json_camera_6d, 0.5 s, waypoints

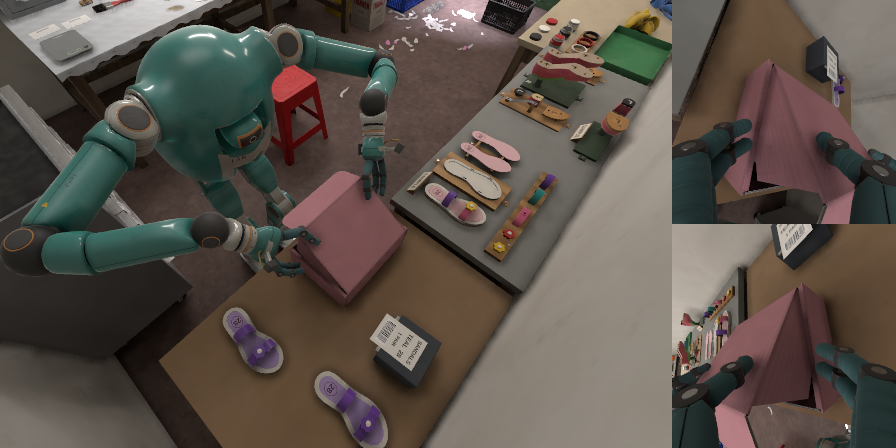R -75 74 757, 73 26 63, -55 78 31, 68, tips 0 -43 146, 12 43 147, -12 43 147. L 104 -89 864, 3 98 21, -43 20 -88, 70, tips 0 44 145, 12 -43 146, -12 -43 147. Base. Camera 1627, 1 -51 -86
{"right": {"position": [-0.075, 0.074, 0.757], "rotation": [0.404, 0.570, -0.715, -0.546, 0.778, 0.312], "gripper": 0.068, "thumb": [0.000, -0.043, 0.146], "index": [0.012, 0.043, 0.147], "middle": [-0.012, 0.043, 0.147]}, "left": {"position": [0.104, -0.089, 0.864], "rotation": [0.905, 0.064, -0.422, -0.426, 0.199, -0.883], "gripper": 0.070, "thumb": [0.000, 0.044, 0.145], "index": [0.012, -0.043, 0.146], "middle": [-0.012, -0.043, 0.147]}, "base": [0.000, 0.000, 0.000]}

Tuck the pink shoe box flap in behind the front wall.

{"right": {"position": [-0.104, 0.018, 0.709], "rotation": [0.609, 0.503, -0.613, -0.391, 0.863, 0.320], "gripper": 0.062, "thumb": [0.000, -0.039, 0.146], "index": [0.012, 0.040, 0.147], "middle": [-0.012, 0.040, 0.147]}, "left": {"position": [0.103, -0.088, 0.867], "rotation": [0.904, 0.064, -0.423, -0.427, 0.200, -0.882], "gripper": 0.067, "thumb": [0.000, 0.041, 0.146], "index": [0.012, -0.043, 0.146], "middle": [-0.012, -0.043, 0.146]}, "base": [0.000, 0.000, 0.000]}
